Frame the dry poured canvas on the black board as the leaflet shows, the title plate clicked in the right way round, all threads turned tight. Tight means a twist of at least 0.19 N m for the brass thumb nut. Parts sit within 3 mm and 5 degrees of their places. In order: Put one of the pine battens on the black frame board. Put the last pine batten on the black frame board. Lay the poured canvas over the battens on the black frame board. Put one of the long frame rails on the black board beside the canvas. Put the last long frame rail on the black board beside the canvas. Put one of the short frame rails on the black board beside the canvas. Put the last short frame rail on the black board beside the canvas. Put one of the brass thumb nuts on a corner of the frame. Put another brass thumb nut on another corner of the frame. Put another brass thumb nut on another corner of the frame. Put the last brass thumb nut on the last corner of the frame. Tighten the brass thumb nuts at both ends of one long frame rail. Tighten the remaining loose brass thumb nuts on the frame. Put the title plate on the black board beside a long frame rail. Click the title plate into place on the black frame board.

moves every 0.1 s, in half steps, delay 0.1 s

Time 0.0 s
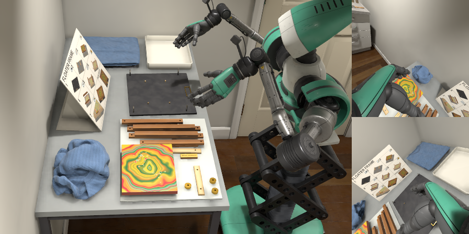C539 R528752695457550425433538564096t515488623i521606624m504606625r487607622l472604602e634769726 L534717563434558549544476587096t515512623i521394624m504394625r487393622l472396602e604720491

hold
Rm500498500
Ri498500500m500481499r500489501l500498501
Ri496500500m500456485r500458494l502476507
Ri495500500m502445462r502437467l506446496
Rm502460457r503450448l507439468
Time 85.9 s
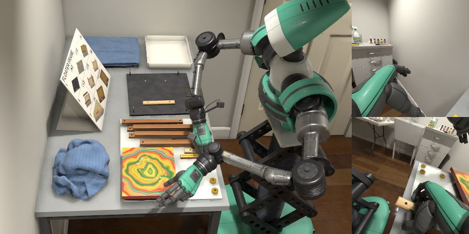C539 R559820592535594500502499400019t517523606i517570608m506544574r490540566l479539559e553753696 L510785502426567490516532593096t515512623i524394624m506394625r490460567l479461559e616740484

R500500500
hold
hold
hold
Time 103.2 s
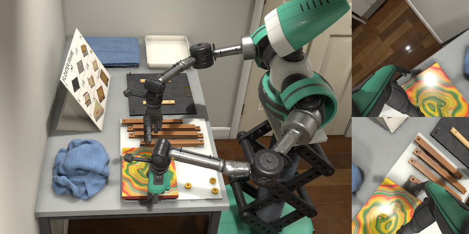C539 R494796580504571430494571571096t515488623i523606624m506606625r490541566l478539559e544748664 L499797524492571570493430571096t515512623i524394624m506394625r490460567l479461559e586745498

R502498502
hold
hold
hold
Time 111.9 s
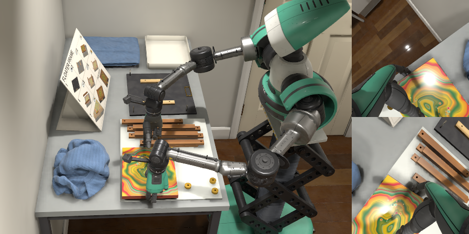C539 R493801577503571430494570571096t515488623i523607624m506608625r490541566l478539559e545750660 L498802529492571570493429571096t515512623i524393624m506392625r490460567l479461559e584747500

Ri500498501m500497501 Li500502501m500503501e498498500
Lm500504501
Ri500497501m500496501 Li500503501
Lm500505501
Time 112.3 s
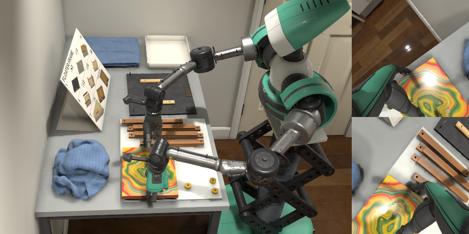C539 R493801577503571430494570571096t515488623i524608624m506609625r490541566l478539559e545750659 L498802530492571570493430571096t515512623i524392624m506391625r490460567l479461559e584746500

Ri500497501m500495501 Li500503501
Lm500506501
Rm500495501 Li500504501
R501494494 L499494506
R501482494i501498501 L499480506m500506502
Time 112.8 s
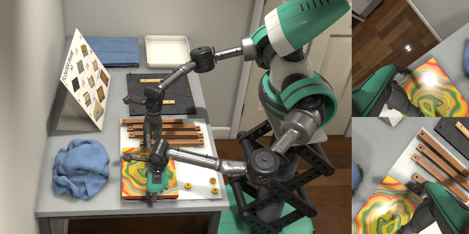C539 R493801577503572430494570571096t515488623i524606624m506607625r490541566l478539559e545750659 L498802530492571569493430571096t515512623i524393624m506392625r490460567l479461559e584746500

R503464493e495482505 L499464506i500505502
R503448495 L501448506i500505501m500507502
R503448495i500497501m499494501 L501448506i499506502
R503468493 L501468506i499506502m500507501
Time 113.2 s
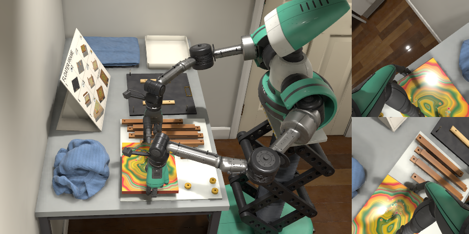C539 R493793577503572430494570571096t515488623i524607624m507608625r490541566l478539559e544747660 L498794530491571569493430571096t515512623i524394624m506393625r490460567l479461559e584744499

L501490506i499507502
R501498494 Li499508502m500507501
Ri500496502m499493502 Li499508502
Li499509502
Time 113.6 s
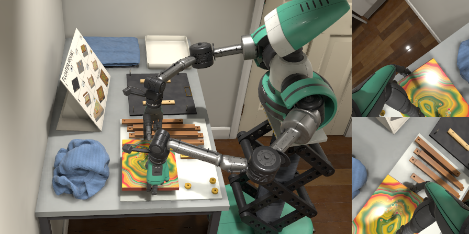C539 R493791577503572431494570572096t515488623i524607624m506608625r490541566l478539559e544745660 L498792529492572569493430571096t515512623i523396625m506394626r490460567l479461559e584743499

Rm499492502 Li499510503
Ri500496501 Lm500505501
Rm500492501 Li499510502
Ri500496501m500492501 Lm500504500
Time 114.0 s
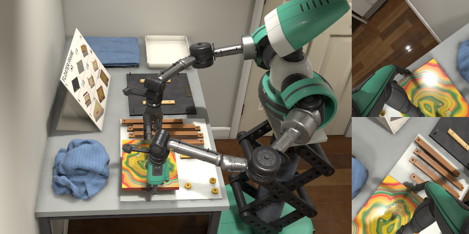C539 R493791577503572431494569572096t515488623i524606624m506608625r490541566l478539559e544745660 L498792529491572569493430571096t515512623i523397625m506395626r490460567l479461559e584743499

Rm500492501 Li500510502
Li500511502m500503500
Ri500498501 Li499512503
Lm500502501
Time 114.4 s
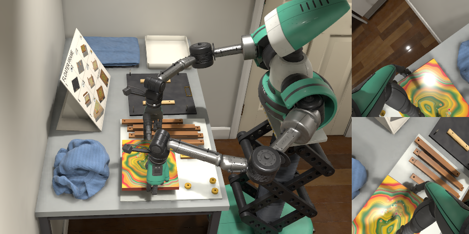C539 R493791577503572431494569572096t515488623i524604625m506606625r490541566l478539559e544745660 L498792529491572569493430571096t515512623i524398625m506395625r490460567l479461559e584743499

Li499512503
Li500511502
Ri500497501 Lm500501500
Ri500497501
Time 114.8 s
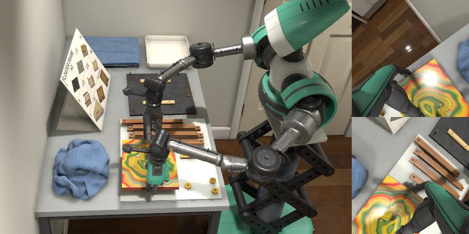C539 R493791577503572431494569572096t515488623i524606624m506607625r490541566l478539559e544745660 L498792529491572569493430571096t515512623i524398625m506395626r490460567l479461559e584743499

hold
Li499510502m501500500
hold
hold
Rm500492501 Lm499500500
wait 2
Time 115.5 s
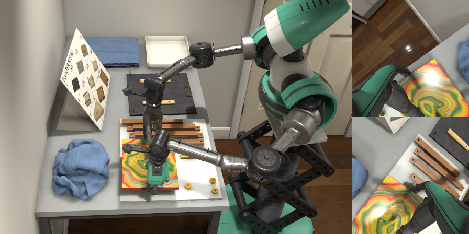C539 R493791577503572431494569572096t515488623i524606624m506607625r490541566l478539559e544745660 L498792529491572569493430571096t515512623i524398625m507394625r490460567l479461559e584743499

Li499511503
hold
Li499512503
Ri500498500 B500498500
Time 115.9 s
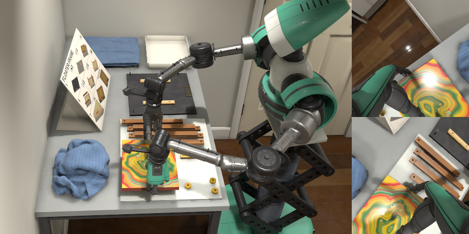C539 R493791577503572431494569572096t515488623i524605624m506606625r490541566l478539559e544745660 L498792529491572569493430571096t515512623i524397625m506394625r490460567l479461559e584743499

B500496500
L499498510502502500500 B500495500
B500494500
B500492500
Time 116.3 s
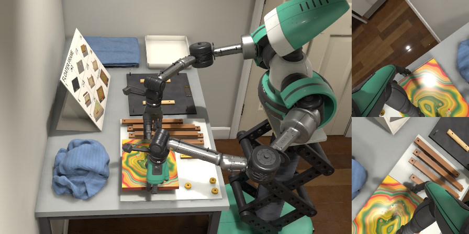C539 R493791578503572431494569572096t515488623i524605625m506606625r490541566l478539559e544745661 L497792530492572569493430571096t515512623i523397625m506394625r490460567l479461559e584743500

Ri500499500 B500491500
Ri500500499 Lm501500501 B500491500
Rm501493502 B500490500
Ri501501499 B501490499
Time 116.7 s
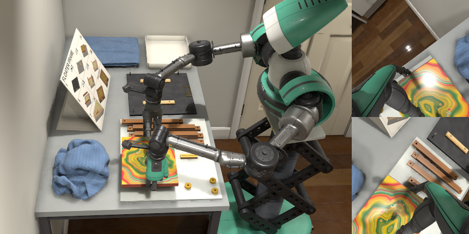C539 R493791582503572431494569572096t515488623i524605625m506606625r490541566l478539559e543745665 L497792534492572569493431572096t515512623i523397625m506394625r490460567l479461559e583743504

Ri501502499 Lm500501500 B501490499
Ri501503498 B500490500
B500490500
Ri500503498m499492501 Lm500501500 B500491500
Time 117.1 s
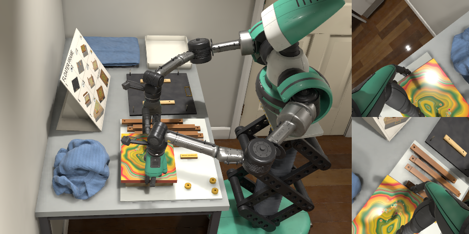C539 R492791587503572431494569572096t515488623i524606624m507607626r490541566l478539559e542745669 L496792539492572569493431572096t515512623i523397625m507393626r490460567l479461559e582743509

Ri500503498 B500493500
Rm499491501 Lm499501500 B500494500
Ri500504498 B500495500
B500496500
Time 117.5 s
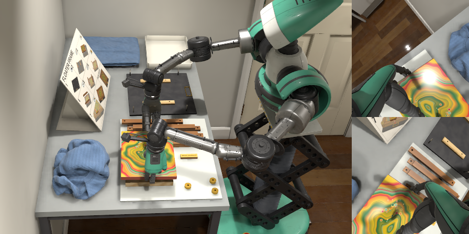C539 R491791590503572431494570572096t515488623i524607624m506607625r490541566l478539559e542745673 L495792542492572569493431572096t515512623i523397625m507394626r490460567l479461559e582743512

Ri500504498 Lm500501500
Rm500490501
B500499500
Li499511502 B500497500
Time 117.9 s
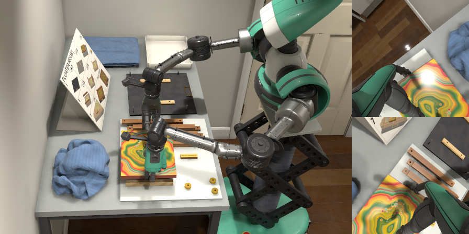C539 R491791591503572430494570572096t515488623i524608624m506608625r490541566l478539559e542745674 L495792543492572569493431572096t515512623i523397625m506394625r490460567l479461559e582743513

Ri501504498m500489501 B500495500
B500494500
Li499511503 B500492500
Rm500489502 B500491500
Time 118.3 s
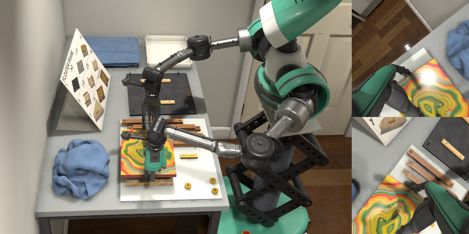C539 R491791592503572431494569572096t515488623i524608623m506607625r490541566l478539559e541745676 L495792545492572569493430571096t515512623i523398625m506394625r490460567l479461559e581743515

B500491500
Li499511502 B500491500
B501490500
Ri500504498 Li500509502 B501490500
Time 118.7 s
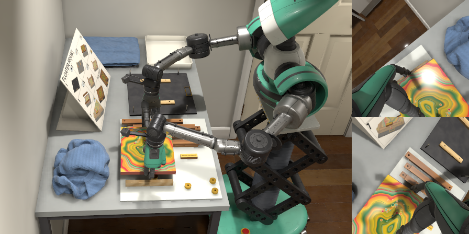C539 R491791596503572431494569572096t515488623i524608623m506607625r490541566l478539559e541745680 L495792548492572569493430572096t515512623i523397625m506394625r490460567l479461559e581743519

Rm500488502 Lm500499500 B500490499
Li500510502 B500491499
Ri500499500 B500491500
Ri500498501 Li499512503m500501500 B500492500
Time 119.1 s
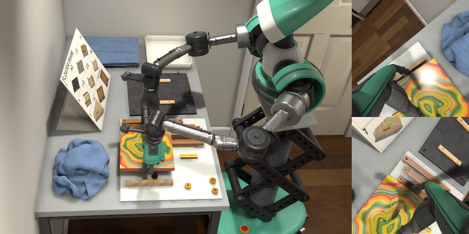C539 R490791601503572431495570572096t515488623i524608623m506607625r490541566l478539559e540745684 L494792554492572569493430572096t515512623i524397625m506393625r490460567l479461559e580743523

Li499513503 B500494500
Li499512503 B500496500
Rm501489502 B500497500
hold
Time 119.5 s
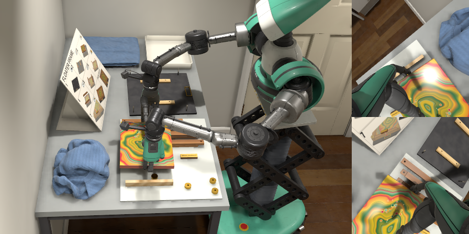C539 R489791604503572431495570572096t515488623i524607624m506606625r490541566l478539559e540745687 L493792556492572569493431572096t515512623i524397625m506393625r490460567l479461559e580743526

Lm500501500 B500499500
Ri500499500 B500497500
Ri500498501 B500495500
Lm500501500 B500493500
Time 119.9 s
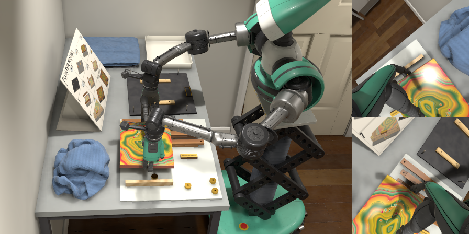C539 R489791605503572431495569572096t515488623i524607624m507606625r490541566l478539559e540745688 L493792557492572569493430572096t515512623i524397625m506393625r490460567l479461559e579743527

Rm499489502 B500492500
Li498512502 B500491500
B500490500
B500491500
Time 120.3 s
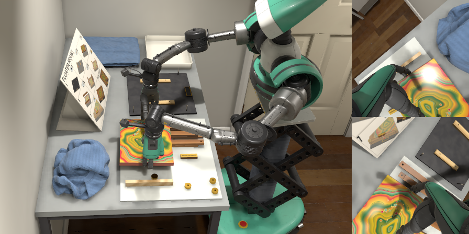C539 R489791608503572431495569572096t515488623i524606624m506606625r490541566l478539559e539745691 L493792560492572569493431572096t515512623i524397625m506394625r490460567l479461559e579743530

Li499513503 B501492500
B501494500
B500496500
Li500512503
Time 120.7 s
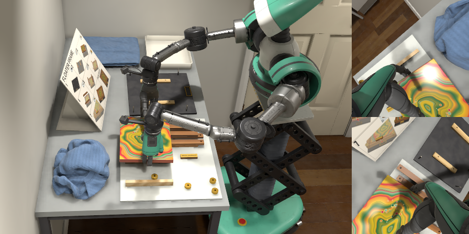C539 R488791612503572431495569572096t515488623i524606624m506607625r490541566l478539559e539745694 L492792564492572569493431572096t515512623i523397625m506394625r490460567l479461559e578743533

Ri499498501 Li500511502
hold
Ri500497501m500489501
Rm500489501
